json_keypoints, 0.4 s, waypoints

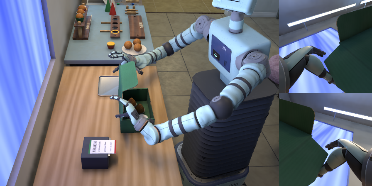R 638 -165 212, 92 35 -17, 16 6 98, 81, tips 12 -11 103, 17 87 105, 3 90 105. L 707 178 212, 70 -69 -18, -13 13 -98, 81, tips 12 10 103, 18 -88 105, 3 -89 105. Base. Camera 922 1094 989, -26 -76 -60, -95 30 4
{"right": {"points": [527.3, -207.4, 233.2, 629.4, -168.2, 162.7, 646.0, -162.3, 261.8], "thumb": [11.9, -11.0, 102.9], "index": [17.3, 87.1, 104.9], "middle": [3.2, 89.8, 105.3]}, "left": {"points": [622.9, 260.2, 233.7, 700.7, 184.0, 162.3, 713.9, 171.3, 261.2], "thumb": [11.9, 10.4, 103.2], "index": [18.0, -87.6, 104.8], "middle": [3.1, -89.4, 105.4]}, "base": [0.0, 0.0, 0.000]}

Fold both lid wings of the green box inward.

{"right": {"points": [486.9, -189.8, 227.1, 591.5, -155.7, 157.7, 607.4, -151.1, 256.9], "thumb": [12.8, -10.1, 103.5], "index": [17.3, 88.7, 103.9], "middle": [3.2, 89.1, 105.3]}, "left": {"points": [578.4, 260.2, 228.9, 659.9, 188.3, 157.4, 673.7, 176.1, 256.3], "thumb": [13.7, 10.7, 103.0], "index": [18.1, -89.1, 104.6], "middle": [3.1, -89.6, 105.4]}, "base": [0.1, 0.0, 0.000]}
